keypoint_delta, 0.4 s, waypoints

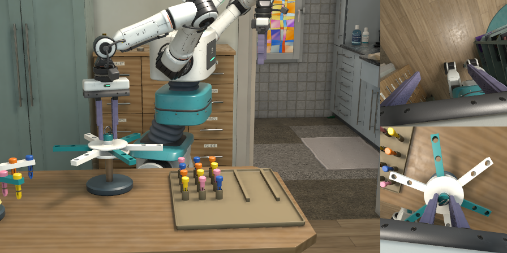R -243 455 1635, 0 100 0, -96 0 -27, 29. L 289 328 2317, 0 100 0, -20 0 -98, 128. Base. Camera 620, 0 25 97, 100 0 0

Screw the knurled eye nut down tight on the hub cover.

R500501500471500476529500524 L500500501 B500500500
